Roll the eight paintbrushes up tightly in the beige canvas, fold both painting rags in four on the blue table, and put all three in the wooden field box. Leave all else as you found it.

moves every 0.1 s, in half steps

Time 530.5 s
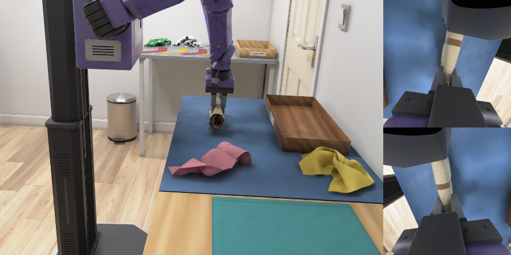C519 R526604593501599511600500496022e507491529 L527604620499599489400500505019e503486675

R500500500 L500500500
hold
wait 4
R501498504 L501498504
R502496509 L502496509
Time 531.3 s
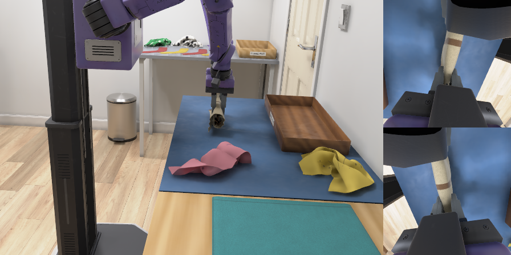C519 R526604593501599511600500496022e508491529 L527604621500599489400500505019e503486675

R507494518 L507494518
R510492526 L510492526
R516490537 L516490537
R518488545 L518490545
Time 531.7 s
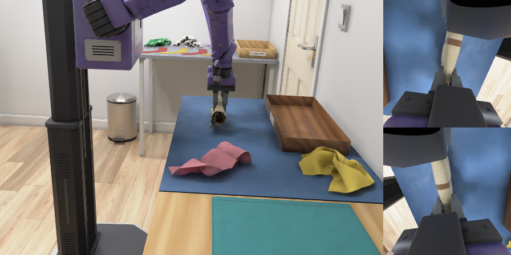C519 R528603597501599511600500496022e508492531 L529602625500599489400500505019e501485679

R522486553 L522488553e484506551
R524486558 L524488558e482508555
R524488561 L524490561e481510554
R524492561 L525494563e481508548
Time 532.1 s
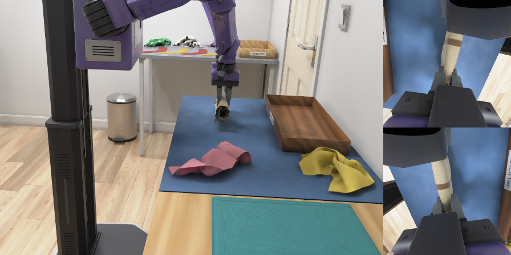C519 R531601606501599510600500496022e509494538 L532601634500599489400500505019e498486688

R527496561 L527496561e483512544
R528498560 L528498560e484512543
R530498559 L531498560e484514540
R530498559 L531500560e486516536
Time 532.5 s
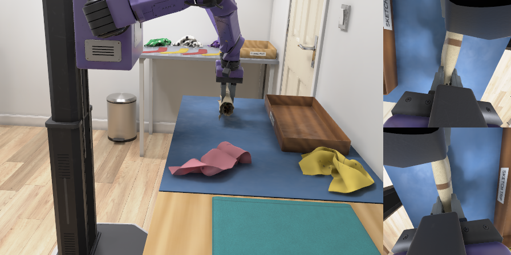C519 R536600616500599510600500496022e510499545 L537600644499599489400500505019e496489695

R531498560 L531500560e485516534
R530500559 L528500560e486518533
R528500560 L528500560
R526500560 L525500563
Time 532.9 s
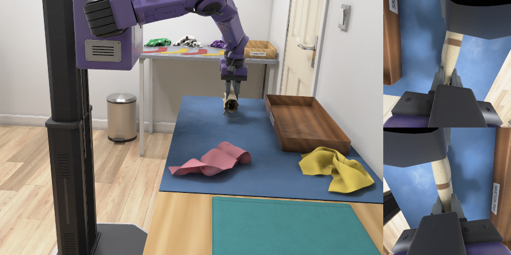C519 R541600628500599510600500496022e510505554 L543600655499599489400500505019e493492701

R523498563 L521500564
R518500564 L517502565
R514506565 L511506565
R507512563 L507512563
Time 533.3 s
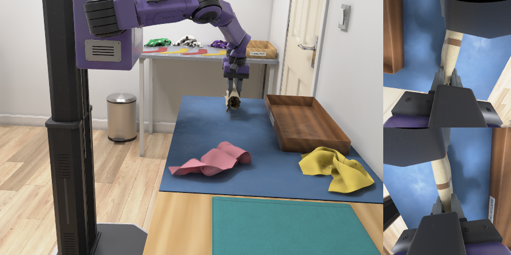C519 R544601639500599510600500496022e508511564 L545601667499599489400500505019e490494706

R496520556e484552546 L496522556
R483526547e488548532 L483528547
R465530533e496536511 L465528533
R452526521e503518500 L450526519
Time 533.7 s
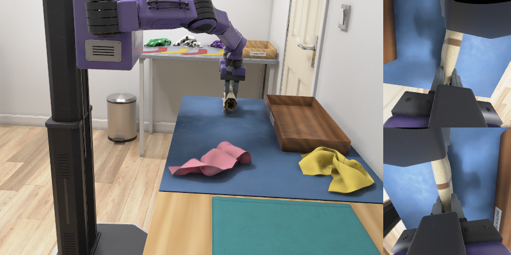C519 R541605646500599510600500496022e505519571 L542606674499599489400500505019e487496711

R444522512e506504489 L444520509
R443518505e507500486 L443518505e474500522
R450514504e507500486 L452512502
R459510501e506500489 L459512501
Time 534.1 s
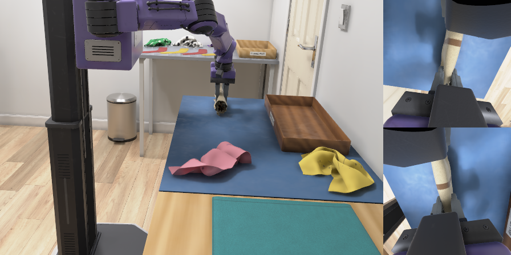C519 R532608647501599511600499496022e506520569 L533609675500599489400500504019e482496714

R472506501e503502492 L472508501
R483502502 L482504500
R490502501 L490502501
hold
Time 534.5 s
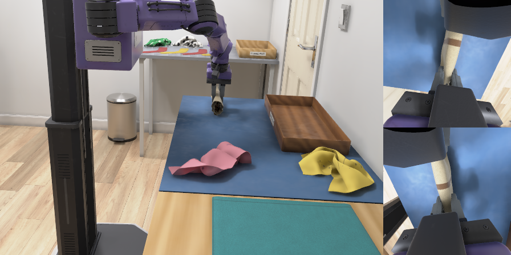C519 R529609648501599511600500496022e507520568 L530609675500599489400500504019e481496716

hold
hold
hold
hold
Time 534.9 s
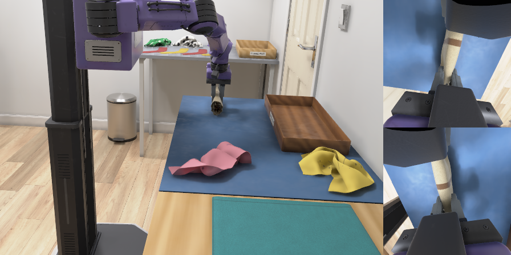C519 R529609648501599511600500496022e507520568 L530610675500599489400500504019e480496716

hold
hold
R496500501 L494502500
R490502501500500497500 L490504501500500497500
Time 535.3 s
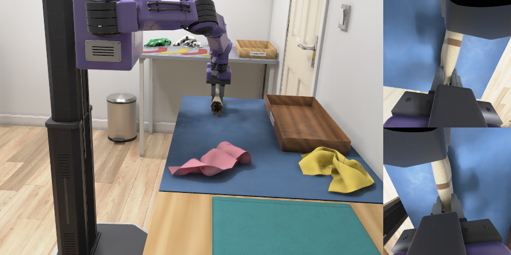C519 R528609648501599511600500496022e507520568 L530610675500599489400500505019e480496716

R482506500 L482506500500500494500
R476508500500500494500e503498495 L476506500499500493500
R472508501501500492500e503500495 L472506501501500492500
R472506501499500490500e502498496 L472506501499500490500
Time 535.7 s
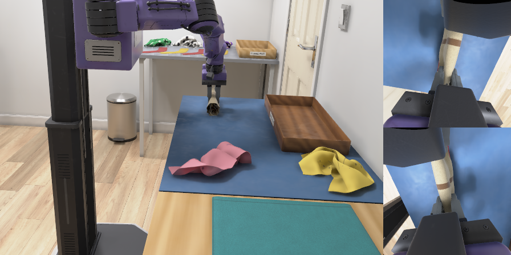C519 R524611648505599511600496496022e507520568 L526611676504599489400504505019e478496717

R472504501498500489500e500496500 L473506502501500489500
R474504501499500487500e500496503 L474504501498500489500
R474504501499500487500e500496500 L474504501499500487500
R479504500499500487500e500498500 L479502500499500487500
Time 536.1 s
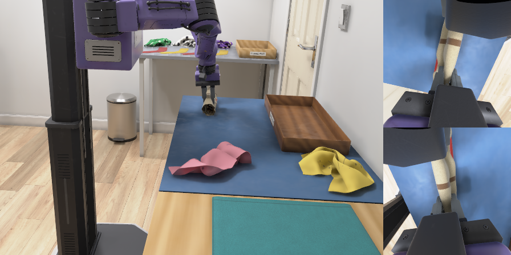C519 R520611648512599510599489496022e507519568 L521612676511599489401511504019e474495719

R483502499499500490500 L482502500499500490500
R489502499499500493500e500502500 L487502498499500493500
Re500504500
R497500500
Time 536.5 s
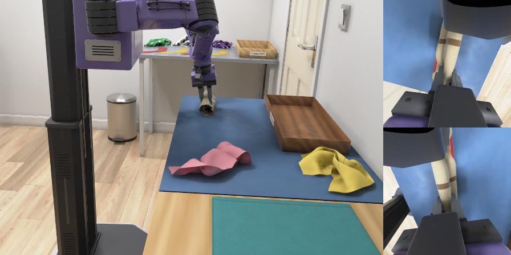C519 R518612648516598510599485496022e507519568 L519612676515598489401516504019e472495721

hold
hold
hold
hold
hold
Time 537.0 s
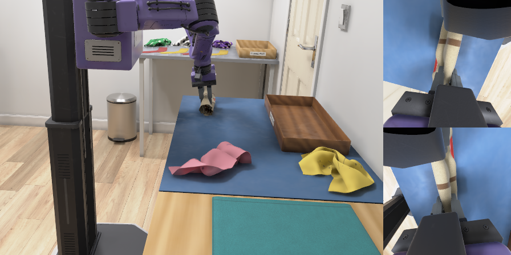C519 R518612648516598510599485496022e507519568 L519612676515598489401516504019e471495721

L500500500
hold
hold
hold
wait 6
